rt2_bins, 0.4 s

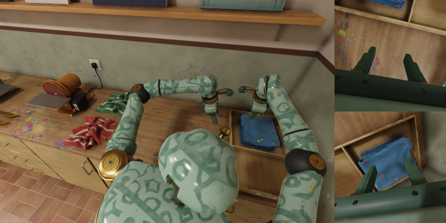R 698 -58 208, 34 6 -94, 90 25 35, 60. L 582 80 184, 23 -29 -93, -92 -37 -11, 60. Base. Camera -2 -57 738, 58 44 -68, 59 -81 -1

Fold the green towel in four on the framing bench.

0 128 128 128 128 128 128 116 128 128 128 128 128 128 115 117 172 138
